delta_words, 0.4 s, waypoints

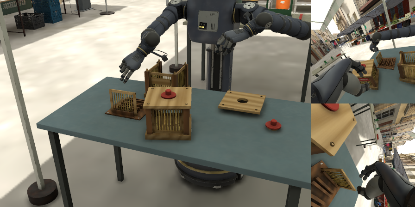R -169 583 1474, -55 81 22, -37 0 -93, 24, tips 15 27 124, 24 66 126, 7 66 125, -10 40 66, -21 39 59. L 279 469 1458, -43 90 12, 86 36 35, 24, tips 15 -27 124, 24 -66 125, 7 -66 125, -10 -40 66, -22 -39 59. Base. Camera 783, -2 44 90, 100 5 0

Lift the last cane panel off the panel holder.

R left 7 down 20 near 2 cw 3 close 1t500500500i500500500m500500500r500501499l500500500 L right 13 up 9 near 21 tipnear 2 ccw 4 tipright 2 open 1t500500500i500500500m500500500r500500500l501500499 B500500500
